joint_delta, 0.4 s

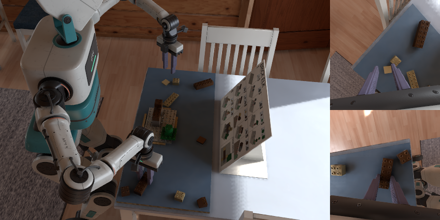R joints 87 67 -107 125 -103 74 -6, 349 -279 31, 0 0 -100, -92 40 0, 31. L joints 93 64 -103 109 -91 80 -89, 428 318 85, 0 0 -100, 72 -69 0, 41. Torso joints 304. Base. Camera 438 -1028 1224, -1 68 -73, 100 3 1

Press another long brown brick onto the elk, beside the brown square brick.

R507503506505509509499469 B500500500
